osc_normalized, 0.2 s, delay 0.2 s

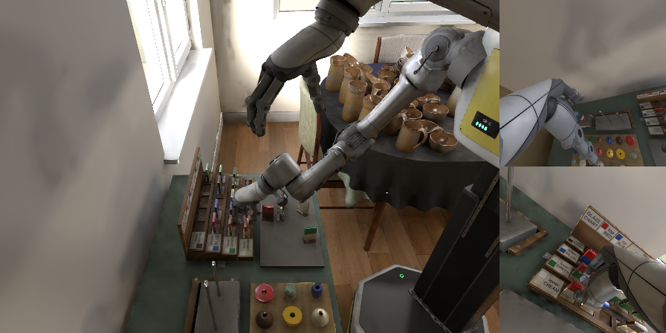R 644 -325 81, 4 -2 -100, 90 -44 4, 7, tips 16 34 134, 16 68 136, 7 47 78, -11 44 71. L 648 -89 598, 0 0 -100, -100 0 0, 104, tips 9 10 133, 25 -112 135, 6 -113 135, -11 -113 131. Base. Camera 898 336 888, -30 -71 -64, -91 41 -3

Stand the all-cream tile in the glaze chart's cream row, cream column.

[-0.192, -0.002, 0.102, -0.001, -0.004, 0.223, 0.86, 0.000, 0.000, 0.000, 0.000, 0.000, 0.000, 0.001, -0.002, 0.006, 0.000, 0.000, 0.000, 0.000, 0.000, 0.000, 0.000, 0.000, 0.000, -1.00, 0.000, 0.000, 0.000, 0.000, 0.000, 0.000, 0.000, 0.000, 0.000, 0.000, 0.000, 0.000, 0.000, 0.000, 0.000]
